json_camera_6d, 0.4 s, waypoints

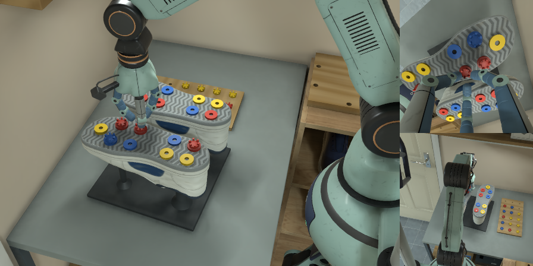R -131 -36 994, -1 72 70, -23 -68 69, 20, tips 0 -19 146, 17 8 146, -14 10 146. Base. Camera 895, 1 -72 -70
{"arm": {"position": [-0.131, -0.036, 0.994], "rotation": [-0.973, 0.155, -0.173, -0.232, -0.681, 0.695], "gripper": 0.020, "thumb": [0.000, -0.019, 0.146], "index": [0.017, 0.008, 0.146], "middle": [-0.014, 0.010, 0.146]}, "base": [0.000, 0.000, 0.000]}

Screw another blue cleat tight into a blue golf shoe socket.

{"arm": {"position": [-0.124, -0.113, 1.037], "rotation": [-0.835, 0.379, -0.400, -0.551, -0.586, 0.595], "gripper": 0.029, "thumb": [0.000, -0.022, 0.146], "index": [0.020, 0.010, 0.146], "middle": [-0.019, 0.012, 0.146]}, "base": [0.000, 0.000, 0.000]}
